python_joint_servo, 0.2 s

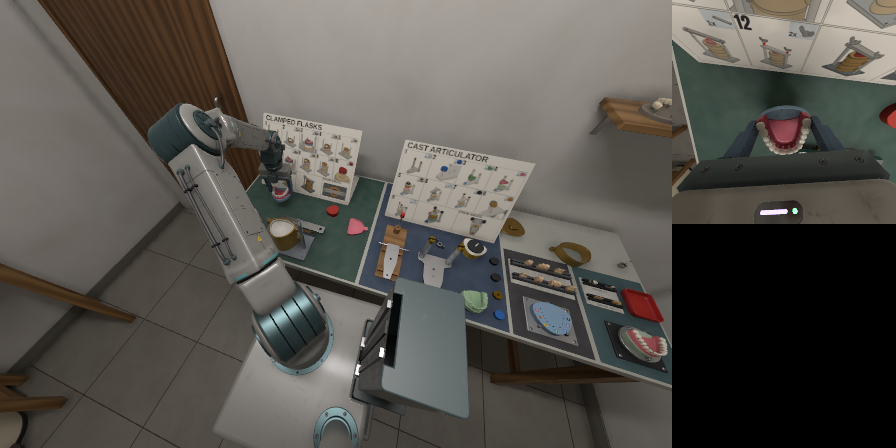R joints 35 52 -38 90 37 52 -5, 350 -490 77, 0 0 -100, -99 -16 0, 75. Torso joints 581. Base. Head -74 54. Camera -56 79 733, 17 -57 -80, -96 -28 0
arm.servo_j([0.605, 0.901, -0.661, 1.571, 0.654, 0.902, -0.086])
arm.gripper.move(0.075)
torso.move(0.581)
base.move(0.000, 0.000, 0.000)
head.move(-1.283, 0.934)

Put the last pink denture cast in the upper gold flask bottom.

arm.servo_j([0.540, 0.780, -0.707, 1.699, 0.617, 0.900, -0.059])
arm.gripper.move(0.065)
